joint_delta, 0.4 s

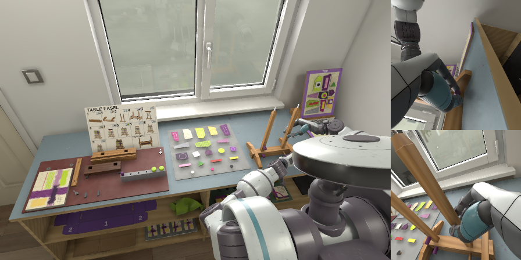R joints 54 60 -35 81 119 -44 2, 773 -387 165, 0 82 -58, 100 1 0, 14, tips 21 41 153, 30 75 154, 6 76 154. L joints 57 0 -65 80 -3 -23 -10, 697 -381 36, 75 -26 -61, -1 91 -40, 1, tips 22 -42 153, 24 -72 155, 9 -55 79. Torso joints 478. Base. Camera -140 383 1112, 73 -16 -67, -19 -98 2

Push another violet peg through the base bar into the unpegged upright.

R500499499498500499499486t501528489i499481493m500490496 L510495501483505501499499t502487496i502513495m500500500 B500500500
